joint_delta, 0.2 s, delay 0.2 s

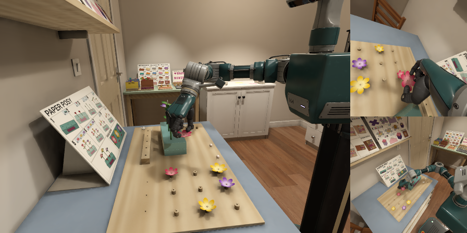R joints 87 25 -83 104 73 -62 26, 509 110 138, 0 1 -100, 56 83 0, 20, tips 17 22 106, 17 71 108, 7 44 71, -10 41 62, -21 40 57. Torso joints 616. Base. Camera 490 691 404, 7 -94 -32, -100 -7 -3

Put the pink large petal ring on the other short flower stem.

R539591538493561456472498t500501500i500498499m500500501r500500500l500500500 B500500500
